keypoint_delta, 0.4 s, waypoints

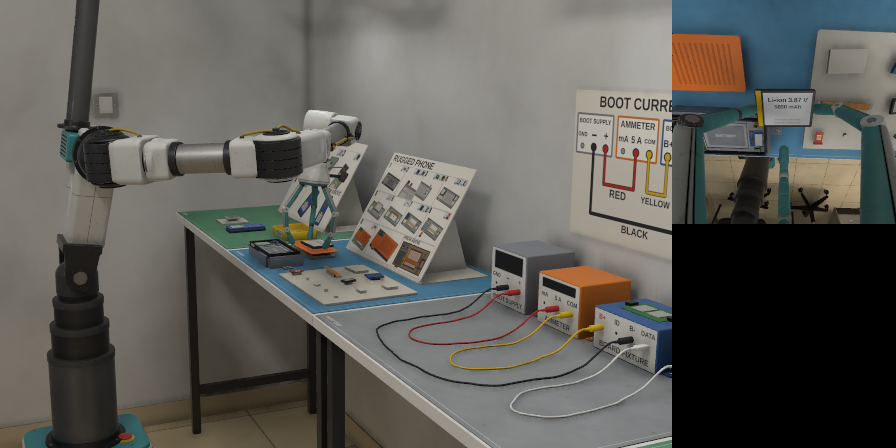R -73 448 2093, -11 99 -6, -7 -7 -99, 83, tips 0 -50 199, 45 27 199, -35 20 198. Base. Camera 518, 0 19 98, 100 0 0

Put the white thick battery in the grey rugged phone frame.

R409501560495497486501500515t500509499i492489499m500500500 B500500500
